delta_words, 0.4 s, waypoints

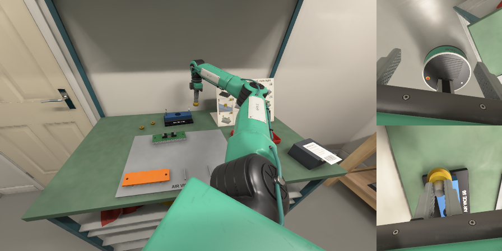R 54 359 799, 0 100 0, 21 0 -98, 15. L -634 183 59, 0 100 0, 53 0 85, 110. Base. Head -58 36. Camera 509, 0 59 81, 100 0 0

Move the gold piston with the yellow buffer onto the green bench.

R right 26 down 63 away 8 tipaway 0 close 15 L right 0 tipaway 0
